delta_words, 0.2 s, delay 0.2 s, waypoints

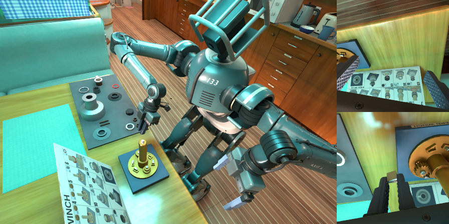R -67 644 556, -28 94 -21, 60 1 -80, 15. L 209 519 250, -34 94 -2, 6 1 -100, 110. Base. Camera 772, 6 68 73, 100 -9 0

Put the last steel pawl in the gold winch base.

R right 47 down 40 near 77 ccw 15 close 15 L left 1 tipaway 0 B500500500
